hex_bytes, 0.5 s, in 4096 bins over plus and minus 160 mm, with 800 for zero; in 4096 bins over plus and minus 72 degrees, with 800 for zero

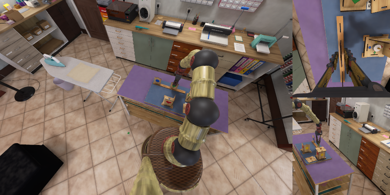R 321 887 640, 0 100 0, -36 0 -93, 21. Base. Head 0 62. Camera 1022, 0 89 46, 100 0 0

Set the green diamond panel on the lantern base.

8037FC80A800800800FFF800800800800800
